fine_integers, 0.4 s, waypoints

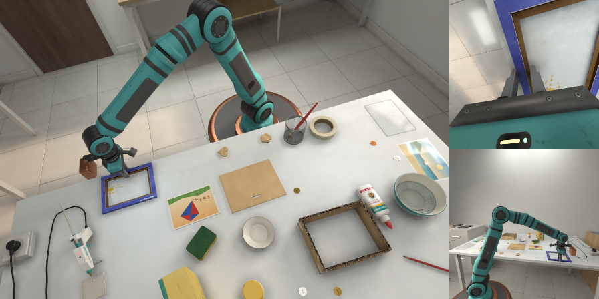R 460 -594 14, 0 0 -100, 97 24 0, 25. Base. Camera 998 -122 890, -56 -5 -82, 5 99 -10
45990,-59441,1370,19410,24674,37,2464,0,0,0

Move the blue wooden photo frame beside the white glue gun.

46044,-59422,1312,19416,24674,49,4964,-8,7,0
